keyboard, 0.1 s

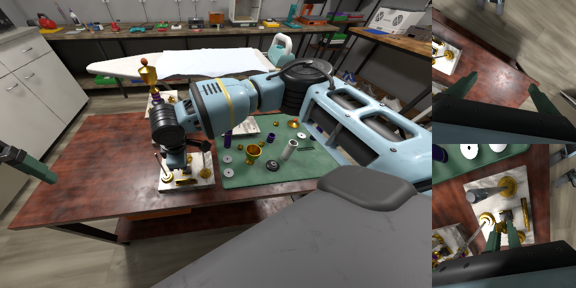R -112 422 274, -1 99 15, 11 15 -98, 14. L -386 260 111, 0 100 0, -90 0 -44, 110. Base. Head -26 49. Camera 506, 0 76 65, 100 0 0

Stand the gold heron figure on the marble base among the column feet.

R> z19
